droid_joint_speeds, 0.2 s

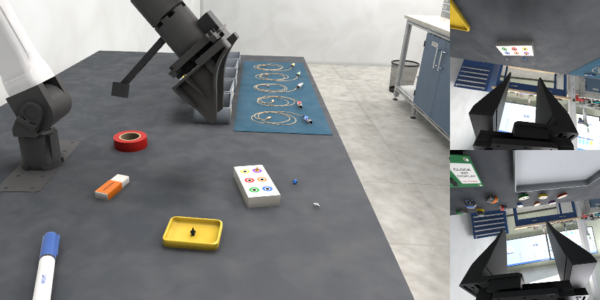R joints -23 -47 145 34 62 -23, 290 -328 126, 79 17 -59, -22 98 0, 75. L joints 6 -24 132 30 88 -2, 354 263 116, 66 -11 -74, 16 99 0, 50. Camera 378 -357 327, -1 91 -41, 100 1 2

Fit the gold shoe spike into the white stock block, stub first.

done
